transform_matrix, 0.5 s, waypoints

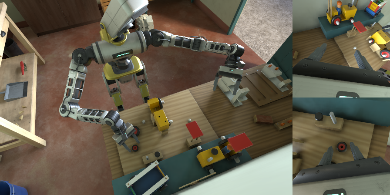R 547 -106 60, 53 25 -81, 43 -90 0, 54. L 493 436 217, 62 -48 -62, -61 -79 0, 90. Base. Camera 809 -86 918, -52 15 -84, 34 94 -5
right matrix: 0.733 0.430 0.527 0.547 0.348 -0.903 0.253 -0.106 0.584 -0.002 -0.811 0.060; gripper: 0.054
left matrix: 0.484 -0.614 0.623 0.493 -0.379 -0.789 -0.483 0.436 0.788 -0.003 -0.615 0.217; gripper: 0.090
base: 0.000 0.000 0.000

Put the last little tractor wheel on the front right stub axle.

right matrix: 0.732 0.431 0.528 0.555 0.348 -0.902 0.254 -0.101 0.586 -0.002 -0.810 0.036
left matrix: 0.485 -0.614 0.623 0.493 -0.379 -0.789 -0.483 0.436 0.788 -0.002 -0.615 0.218
